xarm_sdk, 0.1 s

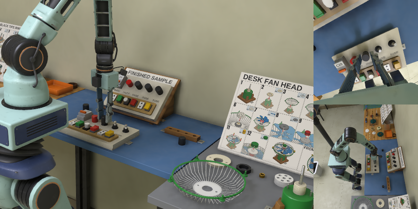R 413 10 61, 0 0 -100, -15 -99 0, 34. Base. Camera -805 -987 704, 79 50 -35, 54 -84 5
arm.set_servo_cartesian([412.8, 9.6, 61.1, 179.8, -0.2, -8.9])
arm.set_gripper_position(207)
base.move(0.0, 0.0, 0.0)

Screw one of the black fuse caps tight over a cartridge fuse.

arm.set_servo_cartesian([412.8, 9.6, 61.1, 179.9, -0.2, -9.3])
arm.set_gripper_position(0)
